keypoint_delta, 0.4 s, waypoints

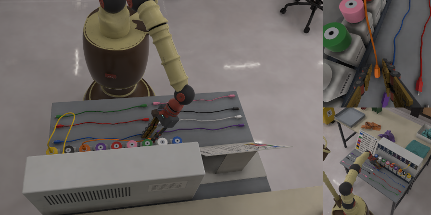R 36 1153 627, -46 85 -26, -49 0 87, 27. Base. Camera 1904, 7 82 57, 100 -8 0

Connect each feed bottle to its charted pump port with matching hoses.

R501500498486500525512499478 B501499500
